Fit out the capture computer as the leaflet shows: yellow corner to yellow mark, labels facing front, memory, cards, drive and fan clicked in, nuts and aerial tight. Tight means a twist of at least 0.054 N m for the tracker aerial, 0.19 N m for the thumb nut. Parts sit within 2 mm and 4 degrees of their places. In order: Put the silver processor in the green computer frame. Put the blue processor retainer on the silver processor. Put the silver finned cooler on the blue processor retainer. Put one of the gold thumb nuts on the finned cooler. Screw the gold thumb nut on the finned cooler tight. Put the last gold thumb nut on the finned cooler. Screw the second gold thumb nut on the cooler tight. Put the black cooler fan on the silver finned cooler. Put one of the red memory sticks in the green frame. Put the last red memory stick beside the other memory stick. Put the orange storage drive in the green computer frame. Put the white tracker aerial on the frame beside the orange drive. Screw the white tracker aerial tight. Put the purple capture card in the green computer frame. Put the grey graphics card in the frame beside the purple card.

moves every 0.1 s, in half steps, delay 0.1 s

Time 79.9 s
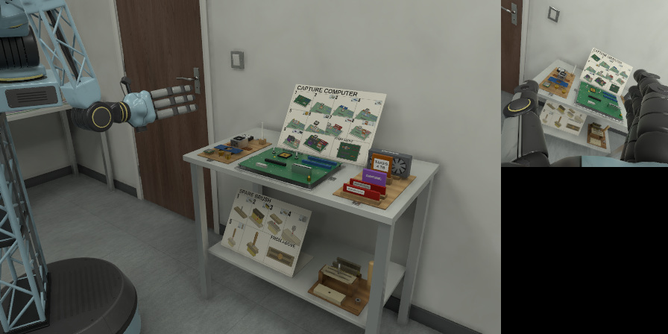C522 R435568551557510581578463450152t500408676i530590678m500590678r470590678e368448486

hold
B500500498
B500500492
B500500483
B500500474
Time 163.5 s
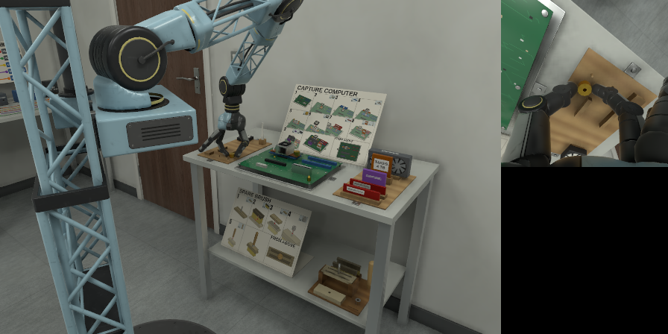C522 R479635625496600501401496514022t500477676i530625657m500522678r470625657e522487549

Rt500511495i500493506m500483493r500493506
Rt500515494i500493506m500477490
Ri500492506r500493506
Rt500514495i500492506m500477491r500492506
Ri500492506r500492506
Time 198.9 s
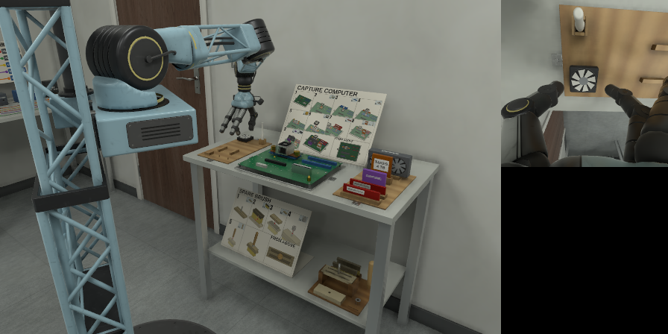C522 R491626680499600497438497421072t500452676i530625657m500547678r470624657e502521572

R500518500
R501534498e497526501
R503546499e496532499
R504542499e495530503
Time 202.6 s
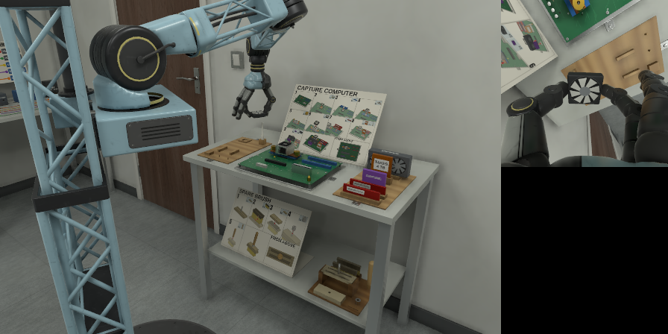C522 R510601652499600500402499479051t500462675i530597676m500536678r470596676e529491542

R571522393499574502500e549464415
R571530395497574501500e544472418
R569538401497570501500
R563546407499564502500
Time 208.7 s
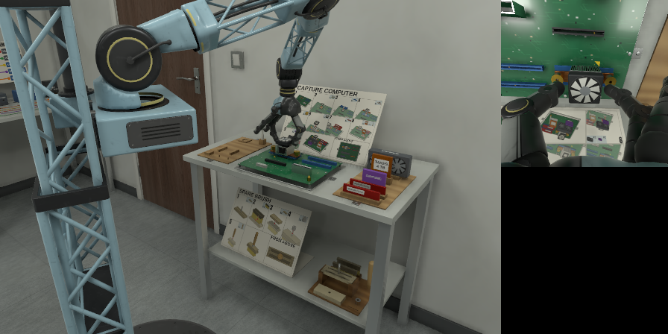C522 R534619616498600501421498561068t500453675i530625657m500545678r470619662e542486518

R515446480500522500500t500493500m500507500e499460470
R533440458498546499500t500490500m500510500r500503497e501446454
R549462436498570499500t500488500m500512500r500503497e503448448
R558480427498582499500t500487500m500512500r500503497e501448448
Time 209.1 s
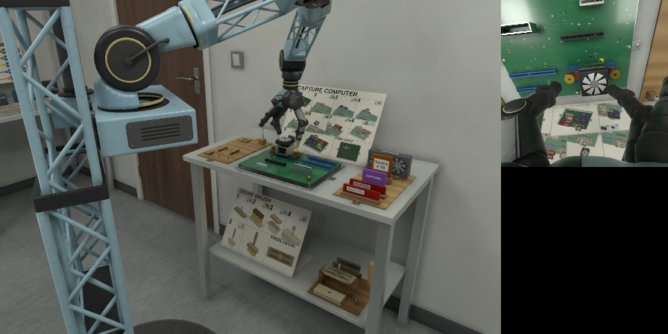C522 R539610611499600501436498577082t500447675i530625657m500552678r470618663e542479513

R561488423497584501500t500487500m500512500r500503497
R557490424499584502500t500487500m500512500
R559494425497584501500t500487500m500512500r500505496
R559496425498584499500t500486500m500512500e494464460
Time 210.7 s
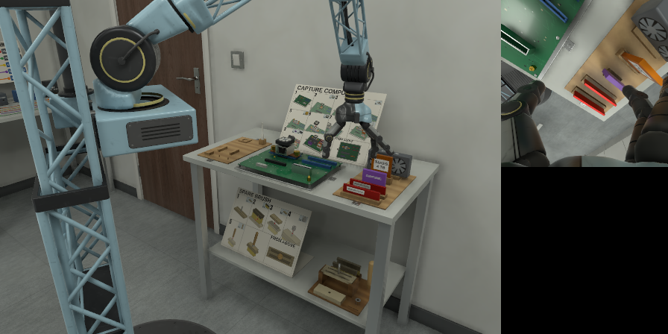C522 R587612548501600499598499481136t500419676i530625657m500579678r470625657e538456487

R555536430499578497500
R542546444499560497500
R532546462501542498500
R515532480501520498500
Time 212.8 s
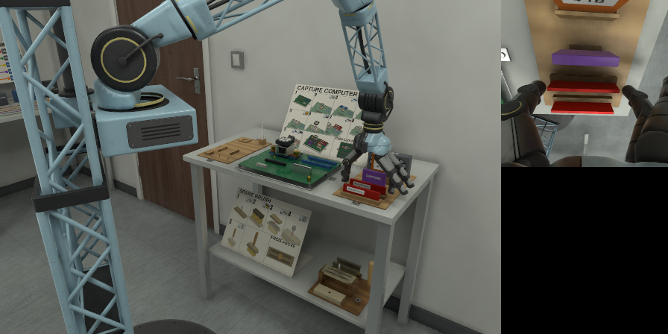C522 R597631535502600499579498438132t500422676i530625657m500577678r470625657e544468490

Rm500496500
Rt500501500m500496500
Rt500502500m500496500
Rt500503500m500495500
Rt500504500m500495500
Rt500499500m500499500
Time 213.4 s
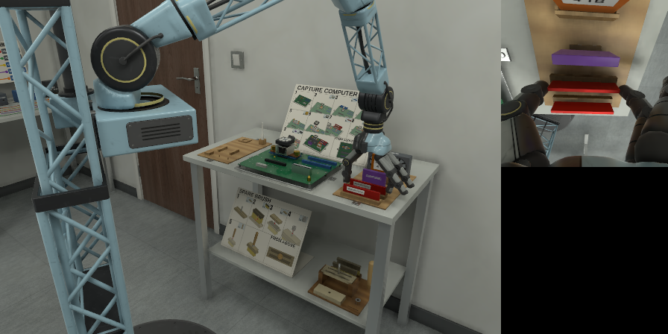C522 R597631535502600499579498438120t500426676i530625657m500570678r470625657e544468490

Rt500511502i500497503m500481502r500496503
Rt500524502i500493506m500462499r500493506
Rt500534501m500449495r500493506
Rt500534500i500492506r500492506
Rt500536499i500492506m500449493r500492506
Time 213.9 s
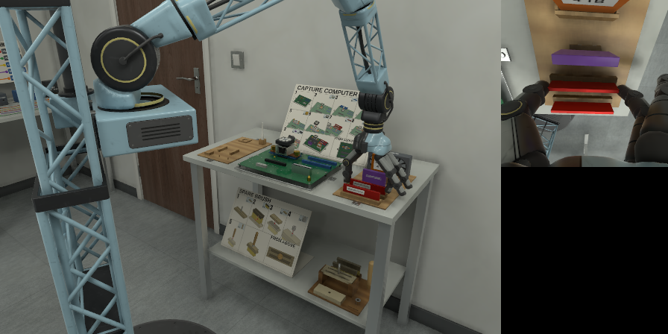C522 R597631535501600499579498438116t500428676i530618663m500567679r470617663e544468490

Rt500535499i500492506r500492506
Ri500492505r500492505
Ri500492505r500492505
R500484500i500492505r500492505
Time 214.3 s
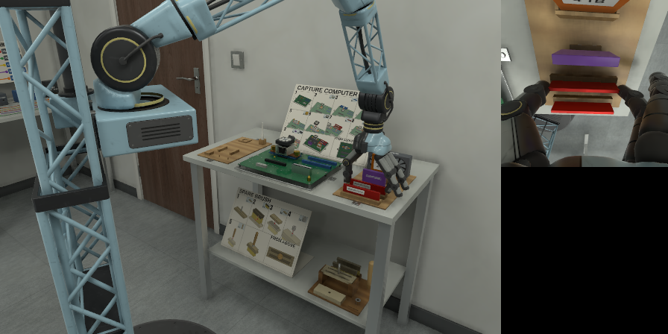C522 R597631535501600499579498438116t500429676i530608670m500568678r470607670e544468490

R499456502i500492505r500492505e487468489
R491428522i500492504r500492504e476452496
R476416553i500495502r500495502e467446516
R460428590e463454542
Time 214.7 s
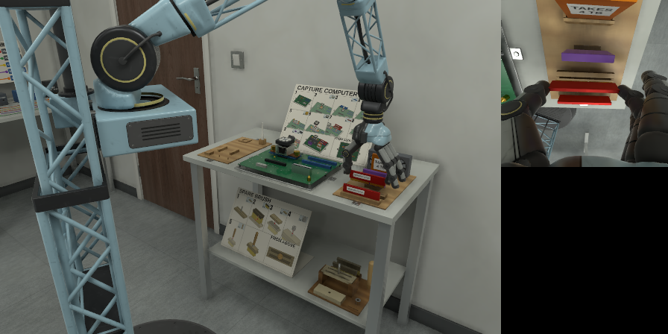C522 R595619539502600499579498438116t500429676i530599675m500568678r470598675e540460490

R449448614i500496502r500497501e466470563
R446470623e471488575
R446484625e473502580
R444496629e475512582
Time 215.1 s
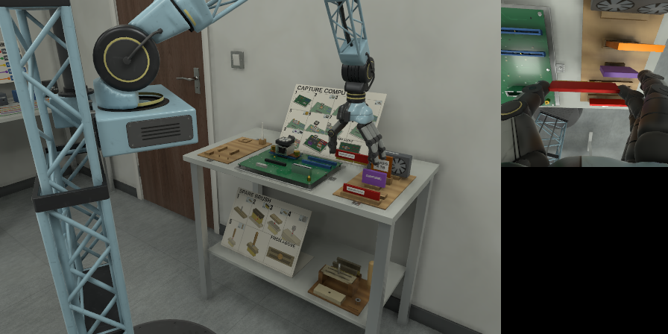C522 R585611563502600499578498438116t500429676i530595676m500568678r470596676e534456504

R442508628e476520585
R443520627e480532586
R446534619e482542585
R457544597e486548573
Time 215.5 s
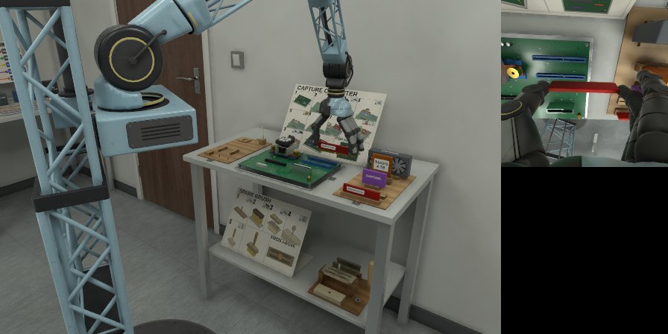C522 R575614586502600499578498438116t500429676i530595677m500568678r470596676e530460517

R470552566e494548557
R484544535e499536534
R494522513
hold
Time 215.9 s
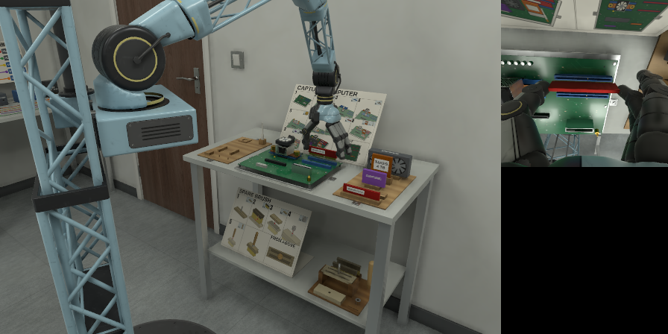C522 R569623598501600498579498438116t500429676i530595677m500568678r470596676e529469529

hold
hold
hold
R502510501
R502520501
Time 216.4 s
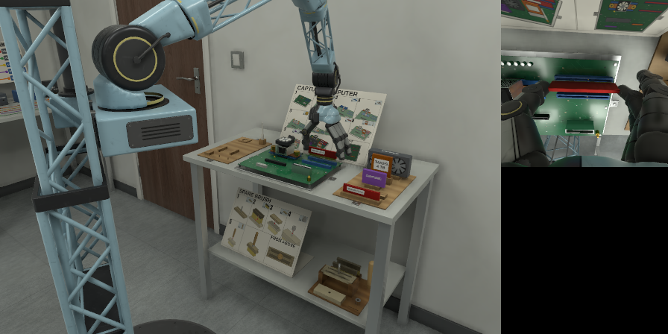C522 R569623598502600499579498438116t500429676i530595677m500568678r470596676e529470530

R502520501
hold
hold
R501510498
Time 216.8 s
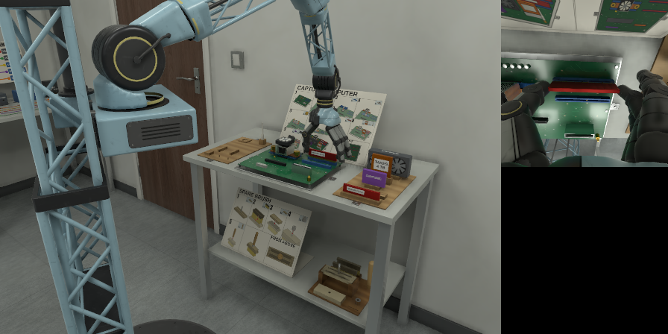C522 R570625598502600499579498438116t500429676i530595677m500568678r470596676e529471530

R501516498
R499522497
R501524498
R501522498
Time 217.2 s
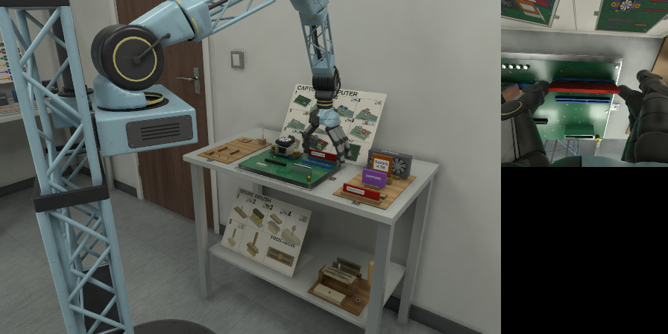C522 R570627598502600499579498438116t500429676i530595677m500568678r470596676e530472531

hold
R498516499
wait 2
R500504500
R498496499
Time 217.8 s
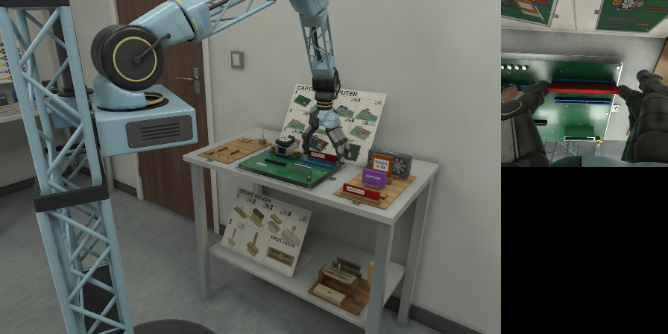C522 R570627598502600499579498438116t500429676i530595677m500568678r470596676e530472531

R500496500
hold
R500496500
hold
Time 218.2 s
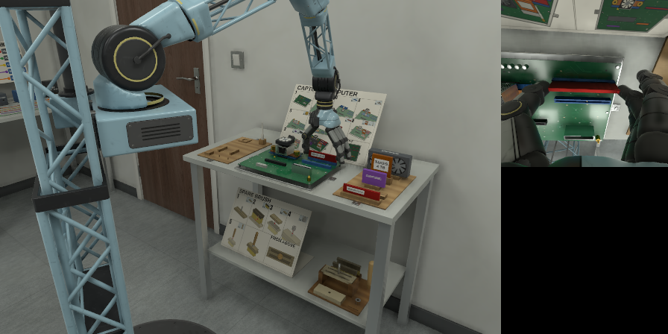C522 R570627598502600499579498438116t500429676i530595677m500568678r470596676e529472531

hold
Rt500517501m500473500
Rt500501500m500500501
Rt500499500m500501500
hold
Rt500499500m500499500
Rm500499500
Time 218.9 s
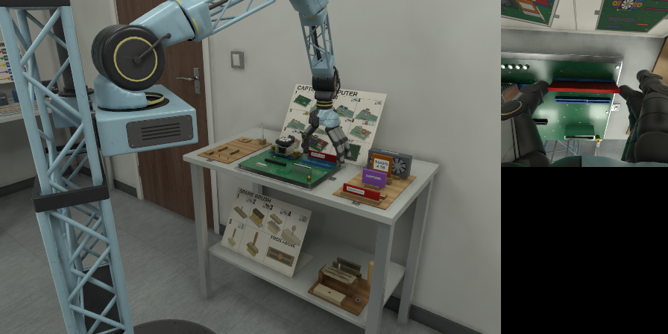C522 R570627598502600499579498438121t500427676i530595677m500571678r470596676e529472531

Rt500497501m500502500
Rt500497501
Rm500503500
Ri500507497r500507497
Ri500517491m500503500r500516491
Ri500522486r500517490
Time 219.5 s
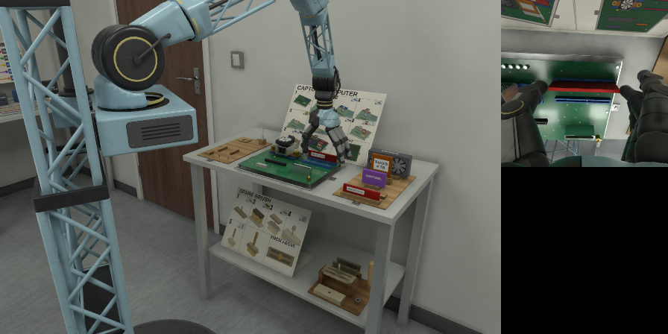C522 R570626598502600499579498438128t500423676i530601674m500574678r470601673e529472531

Ri500519487r500516490
Rt500500499i500514489r500514490
Ri500509493r500511491
R501494498t500497499i500506495m500504500r500508494
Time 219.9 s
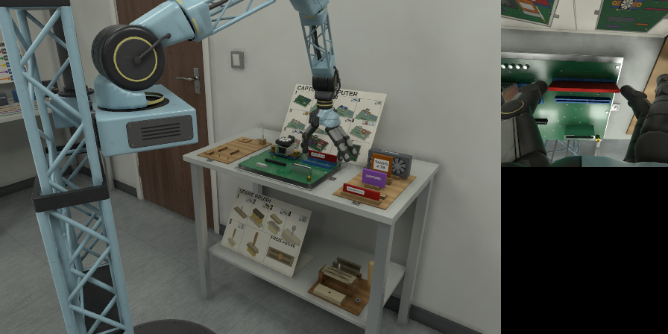C522 R570626598502600499579498438129t500423676i530621660m500575678r470620661e529472531

R502468494t500497500
R504438480t500497500m500503500e494452468
R515430442r500501499e500438443
R530442398e509438421
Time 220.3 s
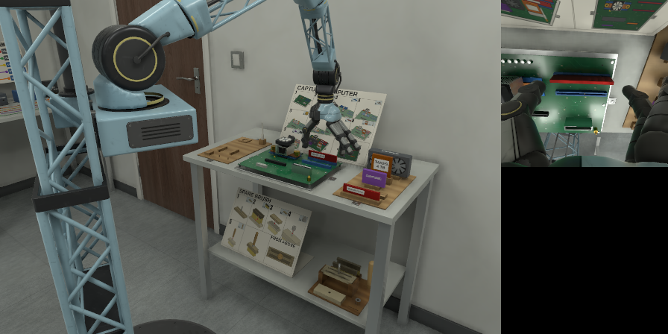C522 R570617594502600499579498438136t500420676i530624657m500579678r470624657e528464525

R537466371e515446410
R539482365e519460411
R537496365e520472414
R537504365e521480417
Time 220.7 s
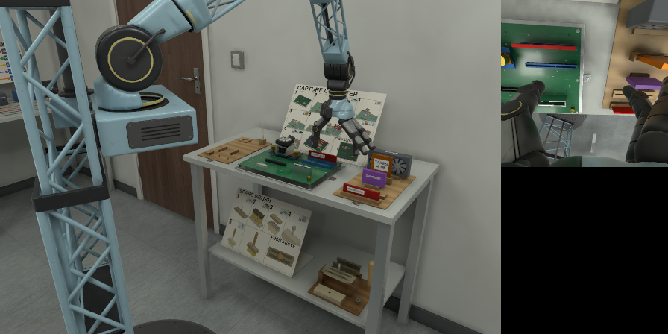C522 R578612567502600499579498438136t500419676i530624657m500579678r470625657e531455508

R537512363e521488417
R537518365e523494419
R537524369e521502423
R534528379e521508429
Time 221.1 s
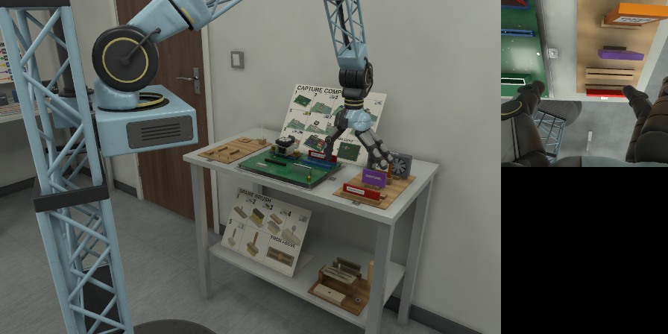C522 R585616540502600499579498438136t500419676i530624657m500579678r470625657e536453491

R526534403e520516446
R518534434e518518466
R509522467e511512487
R504508489e503504497
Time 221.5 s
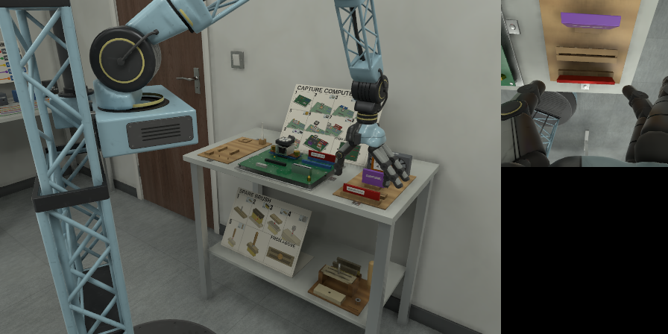C522 R589622525501600499579498438136t500419676i530624657m500579678r470625657e539456483

Re499498504
hold
hold
hold
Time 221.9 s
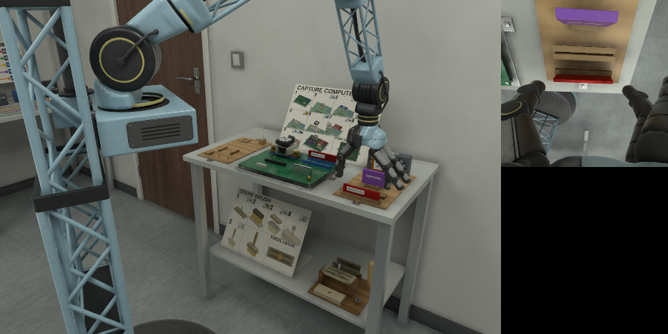C522 R589622525502600499579498438136t500419676i530624657m500579678r470625657e539456483

R499516502
R499534502
R499546502
R500542500
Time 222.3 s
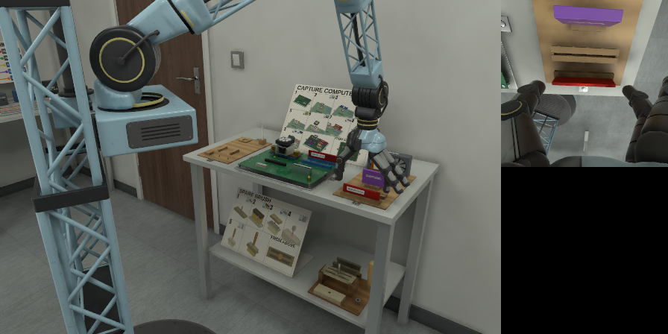C522 R589627526501600499579498438136t500419676i530624657m500579678r470625657e541460485

R500526500
hold
hold
Rt500503500m500498500
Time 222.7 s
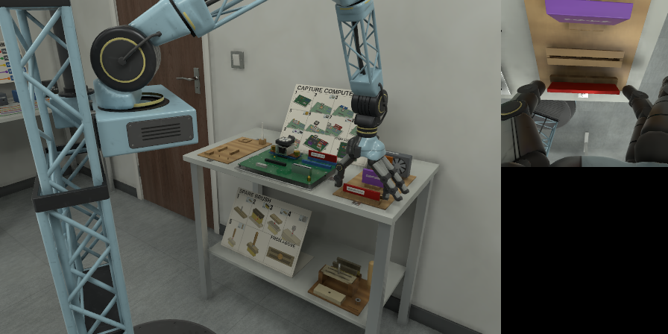C522 R589631526501600499579498438136t500419676i530624657m500579678r470625657e542463486

Rt500506500m500495500
Rm500495500
Rm500495500
Rt500502500m500495500
Rm500495500
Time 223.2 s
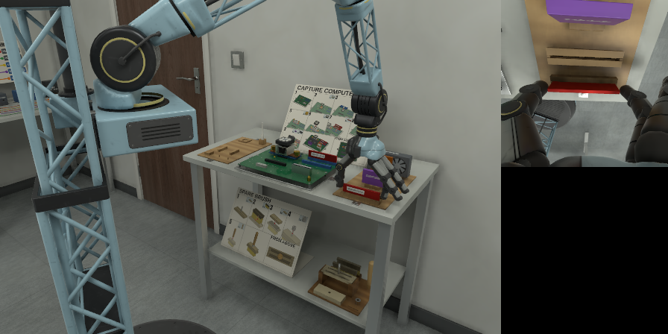C522 R589631526502600499579498438122t500425676i530624657m500571678r470625657e542462486

Rt500502500m500495500
Rt500503500m500495500
Rt500500501m500498500
Rt500511502i500497503m500480502r500496503
Rt500524502i500493506m500462499r500493506
Rt500535500i500493506m500448494r500493506
Ri500492506m500450494r500492506
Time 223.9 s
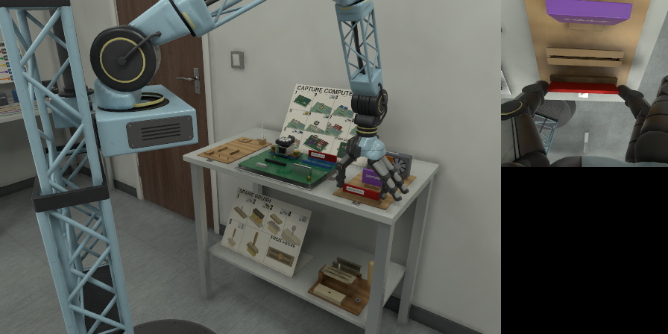C522 R589631525502600499579498438117t500427676i530621661m500567678r470621660e542462486

Rt500535499i500492506m500448493r500492506
Ri500492506r500492506
Ri500492505r500492505
Ri500492505r500492505
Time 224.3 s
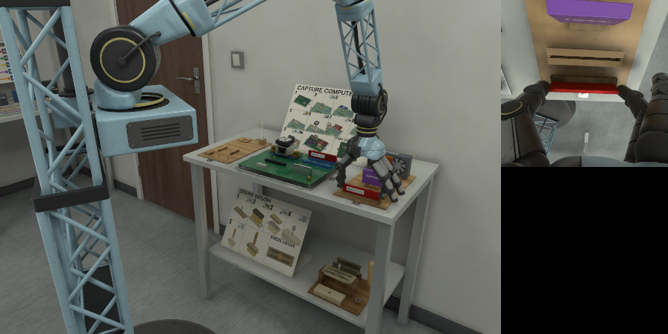C522 R589631526501600499579498438116t500428676i530612668m500567678r470612667e542462486

Ri500493504r500492505
R500486500i500492504r500492505
R499460502i500493504r500492504e485470489
R490440524i500494503r500494503e477458499
